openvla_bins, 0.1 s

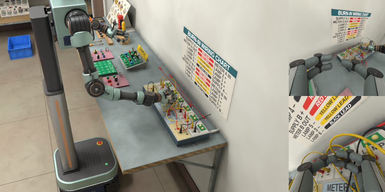R 190 -3 1860, 73 -8 68, 31 92 -23, 0, tips 0 -7 129, 12 7 131, -12 0 129. L -116 -387 2019, 91 41 -1, -27 57 -78, 18, tips 0 18 130, 12 -17 130, -12 -17 130. Base. Camera 1197, 0 -81 -59

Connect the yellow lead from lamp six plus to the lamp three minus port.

128 130 129 129 128 128 0 128 128 128 128 128 128 128 128 128 128 128 128 128 128 128 37 128 128 128 128 128 128 128 128 128 128 128 128
